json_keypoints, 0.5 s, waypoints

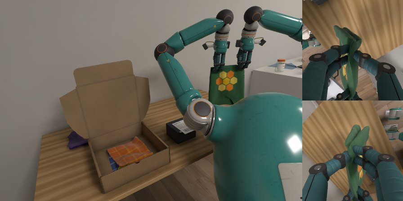R 380 -51 1142, 21 2 -98, -98 4 -21, 0, tips 0 -10 146, 12 7 146, -12 7 147. L 386 69 1141, 21 2 -98, 98 -5 21, 2, tips 0 9 145, 12 -10 147, -12 -10 146. Base. Camera -495 384 1362, 92 4 -39, 0 -100 -9
{"right": {"points": [355.4, -52.5, 1259.1, 390.1, -51.1, 1143.8, 370.3, -50.3, 1139.6], "thumb": [0.0, -10.2, 145.6], "index": [11.5, 7.2, 145.8], "middle": [-11.5, 7.2, 146.7]}, "left": {"points": [361.0, 67.3, 1258.1, 396.8, 68.8, 1143.1, 375.6, 69.9, 1138.5], "thumb": [0.0, 8.5, 145.2], "index": [11.5, -10.3, 146.7], "middle": [-11.5, -10.4, 146.4]}, "base": [0.0, 0.0, 0.000]}

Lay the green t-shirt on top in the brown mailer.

{"right": {"points": [342.6, -36.1, 1260.8, 377.1, -35.4, 1145.4, 357.7, -33.5, 1141.3], "thumb": [0.0, 18.1, 127.8], "index": [11.5, -12.7, 134.8], "middle": [-11.5, -15.7, 134.2]}, "left": {"points": [355.9, 83.7, 1259.9, 391.0, 85.1, 1144.7, 371.5, 87.2, 1140.6], "thumb": [0.0, -19.4, 127.9], "index": [11.5, 12.9, 135.1], "middle": [-11.5, 11.0, 135.1]}, "base": [0.0, 0.1, 0.000]}
